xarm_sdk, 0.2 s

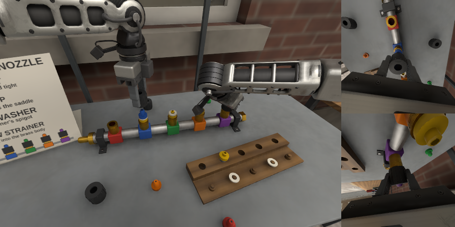R 536 -246 927, 41 -56 -72, 81 59 1, 40. L 497 57 995, 0 0 -100, 95 -31 0, 40. Base. Camera 124 -6 1249, 76 -6 -65, -8 -100 0
right.set_servo_cartesian([536.2, -245.7, 927.2, 179.1, 43.9, 125.4])
right.set_gripper_position(307)
left.set_servo_cartesian([497.2, 56.9, 994.7, -179.8, -0.1, 71.7])
left.set_gripper_position(310)
base.move(0.0, 0.0, 0.0)

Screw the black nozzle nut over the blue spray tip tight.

right.set_servo_cartesian([535.6, -248.1, 925.3, 179.4, 43.8, 125.5])
right.set_gripper_position(264)
left.set_servo_cartesian([497.2, 56.6, 994.6, -179.8, -0.1, 71.7])
left.set_gripper_position(264)
base.move(-0.2, -0.1, 0.0)
